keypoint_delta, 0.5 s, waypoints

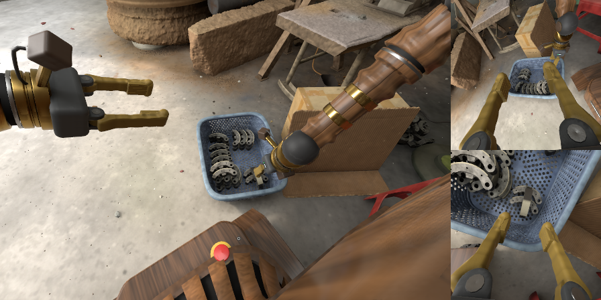R 134 510 312, -11 94 32, 95 0 31, 48. L -120 205 250, 76 42 50, 48 16 -86, 55. Camera 660, 1 80 60, 100 -1 0

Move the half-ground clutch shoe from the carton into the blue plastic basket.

R503391492500501499500501499 L500500500500500500500500500
